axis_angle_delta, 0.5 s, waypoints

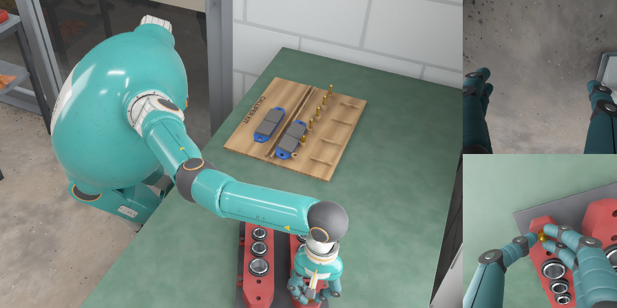R 403 -732 921, 0 0 -100, -93 38 0, 6, tips 0 -12 145, 12 13 147, -12 10 146. L 85 354 217, 0 0 -100, 0 -100 0, 126, tips 0 75 145, 12 -74 147, -12 -74 147. Base. Camera 191 -1252 1812, 7 73 -68, 100 -10 0

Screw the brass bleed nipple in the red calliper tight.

right position: -0.2 0.3 0.0; rotation: 0.00 0.00 1.00 60.9; gripper: 2.2; thumb: 0.0 -0.7 0.0; index: 0.0 0.6 0.0; middle: 0.0 0.9 0.0
base: 0.0 0.0 0.0
